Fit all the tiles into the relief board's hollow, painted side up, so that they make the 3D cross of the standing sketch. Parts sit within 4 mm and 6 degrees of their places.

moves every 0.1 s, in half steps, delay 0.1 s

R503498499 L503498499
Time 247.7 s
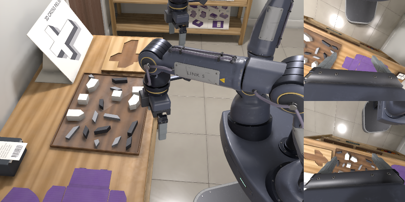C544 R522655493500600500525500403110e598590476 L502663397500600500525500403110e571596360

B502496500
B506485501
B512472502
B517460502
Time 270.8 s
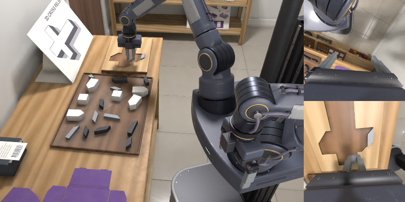C544 R471724560500600500600500492016e528615541 L551663359500600500526500403110e628606353

hold
R503500499500502500500
R504504500
R504508500
R502512501
R500516500
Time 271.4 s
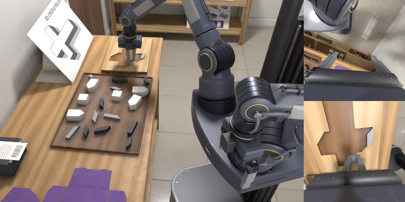C544 R472725560500600500600500491016e528615542 L551663359500600500526500403110e628606353

R501520498
R504514498
R504508498
R503502499
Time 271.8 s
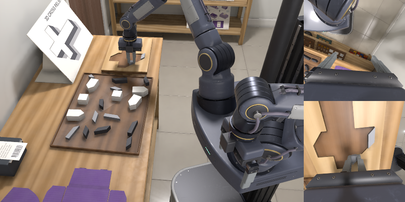C544 R472729560500600500600500491016e527617543 L551663359500600500526500403110e628606353

R503502499
hold
hold
R503500499500500500510
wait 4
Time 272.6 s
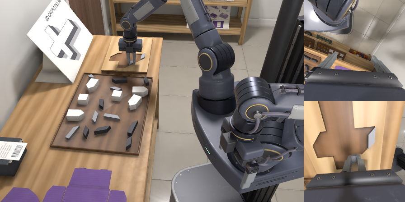C544 R472729560500600500600500491016e527617543 L551663359500600500526500403110e628606353

hold
hold
hold
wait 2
R500480500
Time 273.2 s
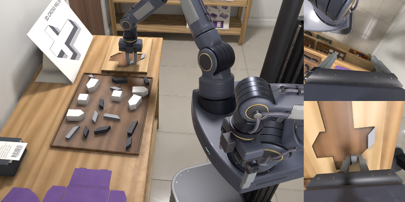C544 R472729560500600500600500491026e527617543 L551663359500600500526500403110e628606353

R499462497500500500503
R494456482
R488460462
R478470437
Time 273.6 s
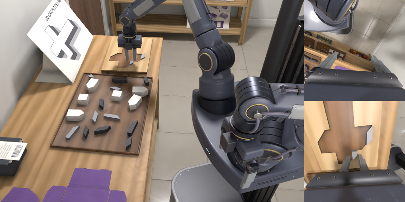C544 R471722557500600500600500491028e529614541 L551663359500600500526500403110e628606353

R470480415
R464488395
R460492383
R459496380500502500500
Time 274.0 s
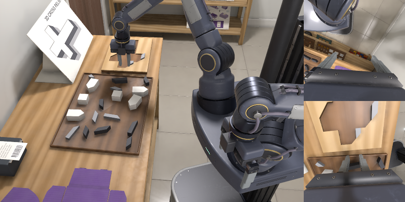C544 R464718538500600500600500491029e526610535 L551663359500600500526500403110e628606353

R458500379
R458500379
R458498382e451518469
R459498380
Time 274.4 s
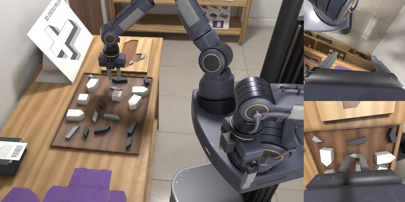C544 R455718515500600500599500490029e516611527 L550663359500600500526500403110e628606353

R459500380
R459498380500502500500
R460498383
R464500395
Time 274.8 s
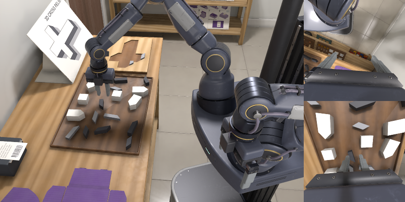C544 R445718485500600501599500489029e504616518 L550663359500600500526500403110e628606353

R471504414
R479508435
R486514458
R493514481
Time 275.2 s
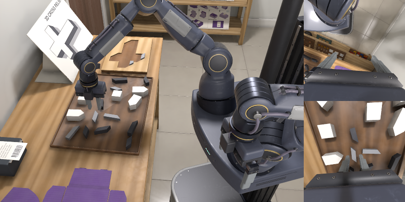C544 R439720467501600501599499489029e495621507 L550663359500600500526500403110e628606353

R499512494
R502508501
hold
hold
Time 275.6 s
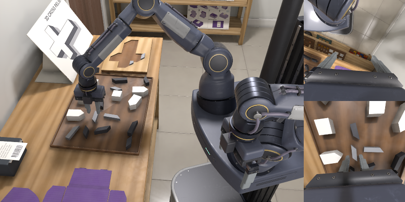C544 R438722466500600500599500489029e493623505 L551663359500600500526500403110e629607353

R502500501
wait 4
R502498501
hold
hold
R502508504
R502518504
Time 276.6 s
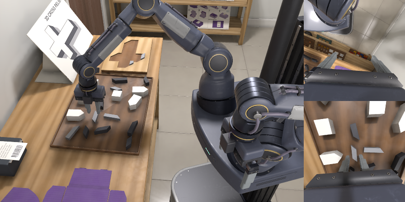C544 R438723466500600500599500489029e493623505 L551663359500600500526500403110e628606353

R502528501
R503532499
R502526501
R502514501
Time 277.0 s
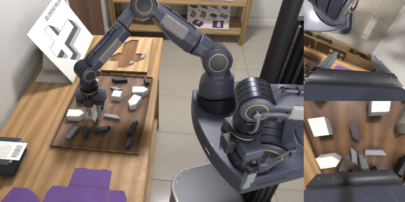C544 R438729466500600500599500489029e491626505 L551663359500600500526500403110e628606353

hold
R502500501
hold
R500500500500500500480
hold
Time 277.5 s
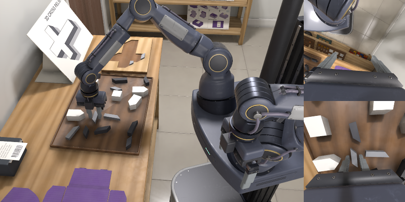C544 R438730466500600500599500489029e490627504 L551663359500600500526500403110e628606353

hold
hold
hold
hold
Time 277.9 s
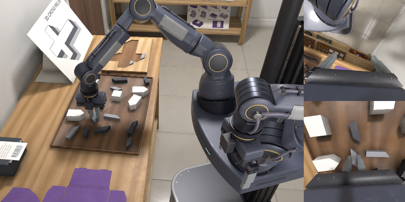C544 R438731466500600500599500489016e490627504 L551663359500600500526500403110e628606353

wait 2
R502482501
R502466501
R503454499
R503450502
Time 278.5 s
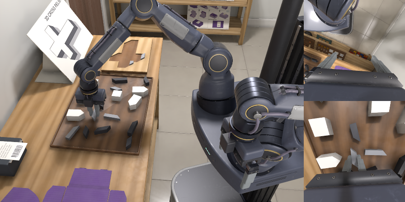C544 R438727467500600500599500489016e491625505 L550663359500600500526500403110e628606353

R508462517500506500500
R516478538500516500500
R524488567500526500500e531478541
R533490591498536499500
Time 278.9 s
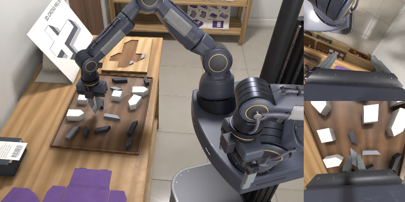C544 R441719472500600500598500481016e496620507 L550663359500600500526500403110e628606353

R543494609498544499500
R546496619500546500500
R548498624500548500500
R546498626500550500500
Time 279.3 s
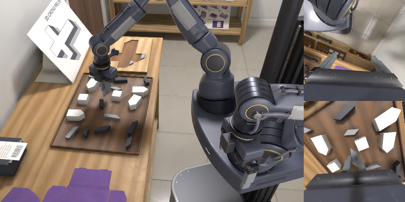C544 R450718497500600500586500450016e507613518 L551663359500600500526500403110e628606353

R546500623501550498500
R547500621501548498500
R549498625500550500500
R548498624502548501500
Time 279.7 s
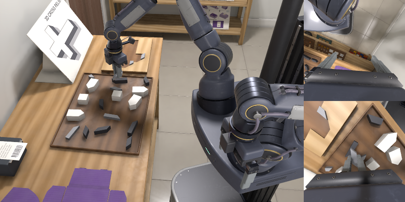C544 R460718524500600499561499421016e518609526 L550663359500600500526500403110e628606353

R547498628503550499500
R546498623500548500500
R547498621500548500500
R547500621502548501500
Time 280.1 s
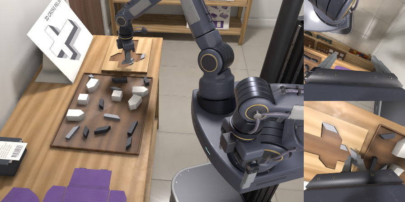C544 R470718552500600499528499404016e525608531 L551663359500600500526500403110e628606353

R542502611502544501500
R534504592500536500500
R528512569501528498500
R517516544501518498500
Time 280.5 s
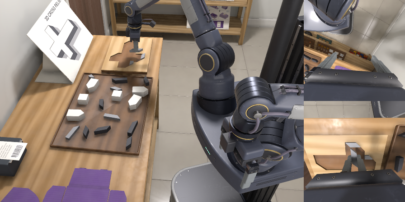C544 R478719574500600500497500400016e527611537 L551663359500600500526500403110e628606353

R509518520500508500500
R504516505
R501510498502500501500
R499504497
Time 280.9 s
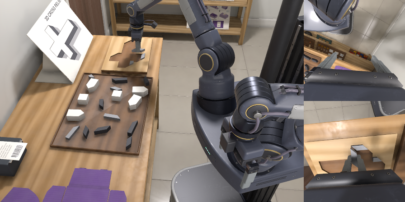C544 R480723579500600500491500400016e526614539 L551663359500600500526500403110e628606353

hold
R501500498
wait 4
R501498498
hold
hold
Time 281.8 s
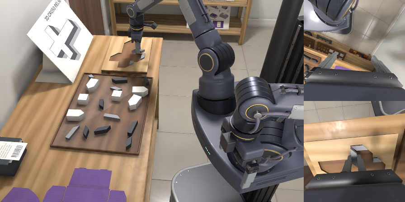C544 R480724578500600500491500400016e526615539 L551663359500600500526500403110e628606353

R501500498
R500502500
R500506500e504506509
R500510500e503508511
R503518499e496510507
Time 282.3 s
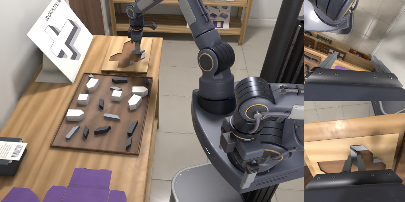C544 R480725578500600500491500400016e526615540 L551663359500600500526500403110e628606353

R503522499
R503516499
R503506502
R503502502
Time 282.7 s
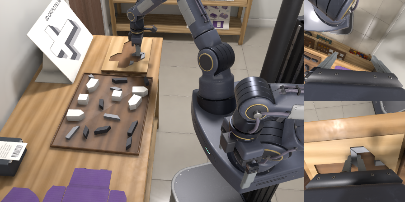C544 R480729578500600500491500400016e525617542 L551663359500600500526500403110e628606353

hold
hold
R501500498500500500510
hold
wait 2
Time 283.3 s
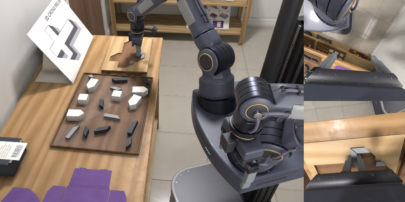C544 R480729579500600500491500400019e525618542 L551663359500600500526500403110e628606353

hold
hold
R500480500
R499462497500500500503
R494456482500502500500
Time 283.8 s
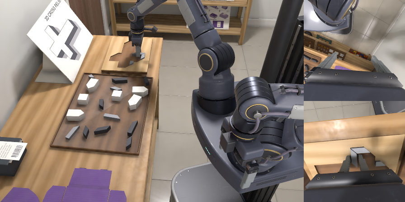C544 R480728579500600500491500400026e525617542 L551663359500600500526500403110e628606353

R488462462500506500500
R478470437500510500500
R471478414500516500500
R464488395500518500500
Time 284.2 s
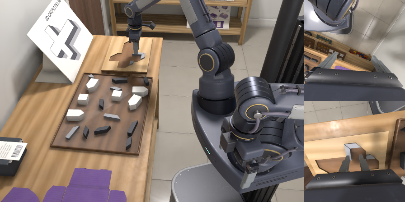C544 R477720571500600500487500401029e526611536 L551663359500600500526500403110e628606353

R459492385500520500500
R456496378500520500500
R458498379498522499500
R458500379497522501500
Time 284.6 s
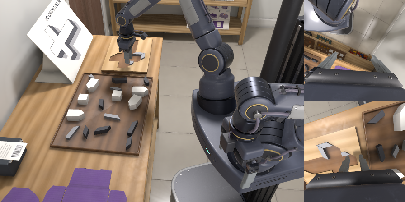C544 R468718546500600501473501404029e523607527 L551663359500600500526500403110e628606353

R459500380499520502500
R464500395500518500500
R470502413500516500500
R476508436500512500500
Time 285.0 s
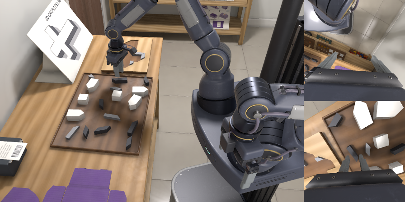C544 R459718521500600500458500409029e516606519 L551663359500600500526500403110e628606353

R488514459500506500500
R496514481499504502500
R499512494
R500508500
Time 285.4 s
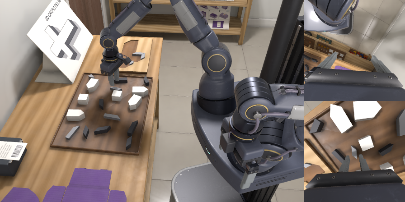C544 R455721511500600501452501412029e511608515 L550663359500600500526500403110e628606353

R502506501
hold
hold
hold
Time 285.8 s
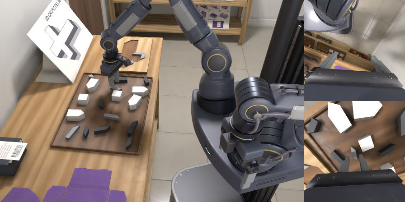C544 R455723511500600500452500412029e510608515 L551663359500600500526500403110e628606353

hold
R502506501500498500500
R502518501
R501528503
R502530501
R502524501
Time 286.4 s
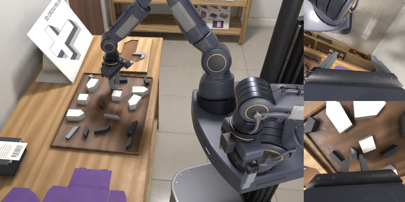C544 R455726511500600500453500412029e508610515 L551663359500600500526500403110e628606353

R502514501e492510509
Re497506508
R503500499
hold
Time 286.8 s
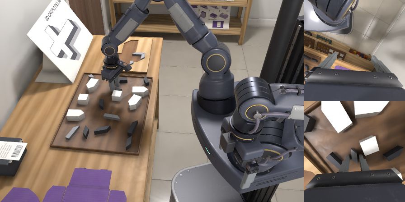C544 R455730511500600500453500412029e506612516 L550663359500600500526500403110e628606353

R503498499500500500480
hold
hold
hold
hold
